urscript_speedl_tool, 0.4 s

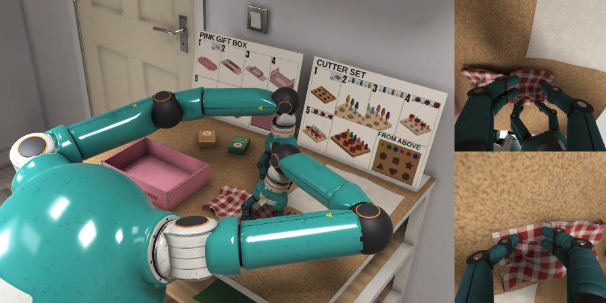R 86 873 1042, -23 96 14, -81 -27 53, 34, tips 0 -26 145, 12 25 147, -12 25 147. L 140 798 1134, -2 100 -3, 84 0 -54, 34, tips 0 26 146, 12 -25 147, -12 -25 147. Base. Camera 897, 0 53 85, 100 0 0

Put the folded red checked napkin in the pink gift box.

speedl(in_tool([0.019, -0.006, -0.001, 0.00, 0.00, 0.00]), a=5) # right
rq_move(187) # right
set_thumb([0.000, 0.000, 0.000]) # right
set_index([0.000, 0.000, 0.000]) # right
set_middle([0.000, 0.000, 0.000]) # right
speedl(in_tool([0.000, 0.000, 0.000, 0.00, 0.00, 0.00]), a=5) # left
rq_move(185) # left
set_thumb([0.000, 0.000, 0.000]) # left
set_index([0.000, 0.000, 0.000]) # left
set_middle([0.000, 0.000, 0.000]) # left
set_base([0.000, 0.000, 0.000])
